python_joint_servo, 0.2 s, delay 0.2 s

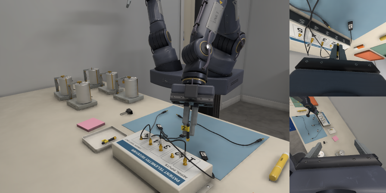R joints -20 -24 -7 107 1 52 121, 388 -204 471, 68 43 -59, 71 -58 40, 110. L joints -7 48 -23 87 -39 14 47, 645 317 85, 52 20 -83, -35 94 0, 6. Torso joints 522. Camera 1085 553 346, -72 -62 -32, -65 76 -4
right.servo_j([-0.343, -0.413, -0.131, 1.861, 0.014, 0.904, 2.111])
right.gripper.move(0.110)
left.servo_j([-0.122, 0.839, -0.410, 1.516, -0.686, 0.239, 0.817])
left.gripper.move(0.006)
torso.move(0.522)

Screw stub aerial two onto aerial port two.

right.servo_j([-0.343, -0.415, -0.131, 1.861, 0.014, 0.905, 2.111])
left.servo_j([-0.189, 0.971, -0.518, 1.397, -0.680, 0.160, 0.911])
left.gripper.move(0.000)
